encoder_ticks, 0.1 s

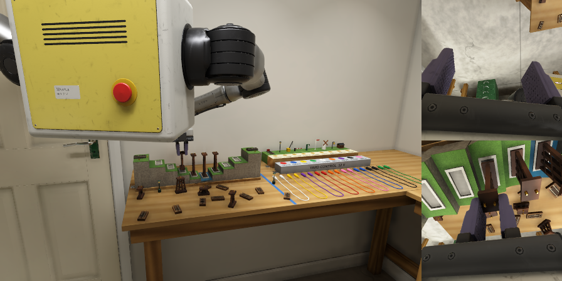R joints 83 12 -109 89 -96 70 -123, 495 4 146, -1 -1 -100, 38 -93 1, 21. L joints 16 125 11 116 133 -98 28, 302 410 602, 0 0 -100, 0 -100 0, 94. Torso joints 652. Base. Camera -502 -285 444, 96 16 -24, 16 -99 0
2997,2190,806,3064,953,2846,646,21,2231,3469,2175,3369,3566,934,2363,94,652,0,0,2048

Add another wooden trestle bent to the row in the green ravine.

2996,2190,805,3064,951,2845,647,0,2231,3469,2175,3369,3566,934,2363,94,652,0,0,2048
